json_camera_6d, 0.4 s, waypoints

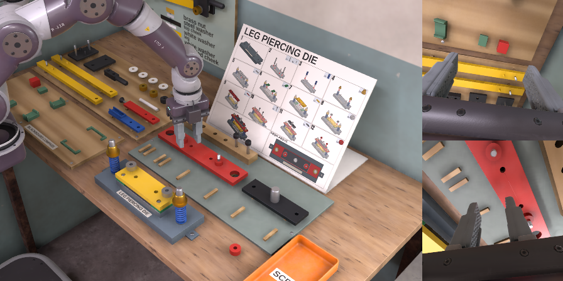R -57 -4 1409, 0 80 60, 90 -26 34, 37. L -544 -279 1640, 1 79 62, -71 -43 56, 94. Base. Camera 934, 0 -79 -61
{"right": {"position": [-0.057, -0.004, 1.409], "rotation": [-0.428, -0.548, 0.719, 0.904, -0.257, 0.343], "gripper": 0.037}, "left": {"position": [-0.544, -0.279, 1.640], "rotation": [-0.705, 0.442, -0.555, -0.710, -0.429, 0.559], "gripper": 0.094}, "base": [0.000, 0.000, 0.000]}

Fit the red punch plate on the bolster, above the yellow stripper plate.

{"right": {"position": [-0.027, 0.008, 1.441], "rotation": [-0.701, -0.429, 0.570, 0.713, -0.425, 0.558], "gripper": 0.037}, "left": {"position": [-0.544, -0.279, 1.640], "rotation": [-0.705, 0.441, -0.556, -0.710, -0.428, 0.559], "gripper": 0.094}, "base": [0.000, 0.000, 0.000]}
